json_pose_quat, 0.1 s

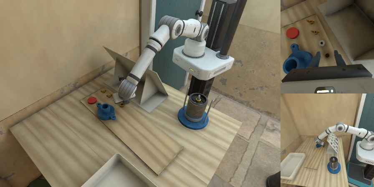R 709 87 54, -9 -53 -84, -99 16 1, 46. Base. Camera 1021 757 778, -41 -62 -67, -84 55 0
{"arm": {"position": [0.709, 0.087, 0.054], "rotation": [0.214, 0.625, -0.729, 0.180], "gripper": 0.046}, "base": [0.000, 0.000, 0.000]}

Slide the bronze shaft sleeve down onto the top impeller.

{"arm": {"position": [0.712, 0.082, 0.052], "rotation": [0.214, 0.625, -0.728, 0.181]}}
